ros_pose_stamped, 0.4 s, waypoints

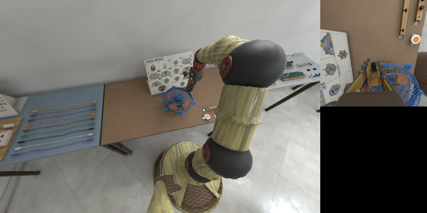R 554 -136 147, 0 0 -100, -99 -15 0, 15. Base. Camera 43 181 792, 51 -8 -86, -15 -99 0
pose: {position: {x: 0.5544, y: -0.1357, z: 0.1466}, orientation: {x: -0.757, y: 0.654, z: 0.002, w: 0.001}}
gripper: {position: 0.0146}
base: {forward: 0.0000, left: 0.0000, turn_left: 0.000}

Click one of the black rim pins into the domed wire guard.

pose: {position: {x: 0.5543, y: -0.1363, z: 0.1470}, orientation: {x: -0.757, y: 0.654, z: 0.000, w: 0.001}}
gripper: {position: 0.0296}
